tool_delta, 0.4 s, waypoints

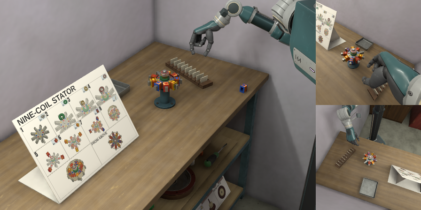R 161 859 1676, -15 91 -38, -95 -2 31, 20, tips 15 22 124, 15 72 125, 6 43 74, -10 40 66, -22 39 59. Base. Camera 1858, -1 55 83, 100 1 0

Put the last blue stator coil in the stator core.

R476470506521499452501t500500500i500501499m500500500r500500500l500500500 B500500500
